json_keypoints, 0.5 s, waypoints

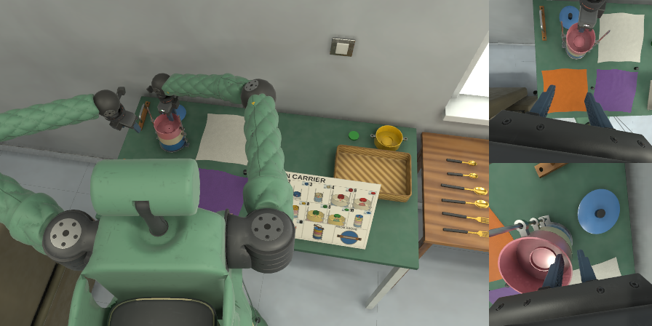R 858 176 128, 0 -1 -100, 96 -28 0, 26. L 642 272 348, 23 -9 -97, -38 -93 0, 56. Base. Camera -306 -233 1672, 51 5 -86, 2 -100 -5
{"right": {"points": [857.9, 177.0, 248.4, 835.8, 182.8, 128.4, 880.2, 170.0, 128.5]}, "left": {"points": [614.7, 283.2, 464.2, 627.6, 237.0, 347.8, 656.3, 307.4, 347.9]}, "base": [0.0, 0.0, 0.000]}

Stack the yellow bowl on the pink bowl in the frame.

{"right": {"points": [856.7, 166.8, 382.4, 836.9, 171.9, 262.3, 877.4, 160.3, 262.5]}, "left": {"points": [614.6, 283.2, 464.4, 627.5, 237.0, 348.0, 656.2, 307.4, 348.1]}}
